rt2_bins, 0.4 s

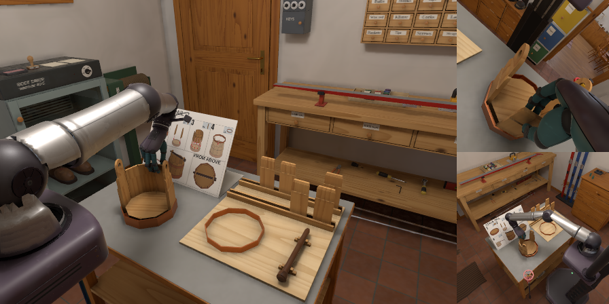R 565 224 136, -3 -1 -100, -99 -13 3, 19, tips 15 30 124, 24 64 125, 6 64 125, -10 41 65, -21 39 58. Base. Camera -75 -509 669, 74 49 -46, 54 -84 -3

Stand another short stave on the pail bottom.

0 128 128 187 128 128 128 205 128 128 128 128 128 128 128 128 128 128 128 128 128 128 128 128 128 128
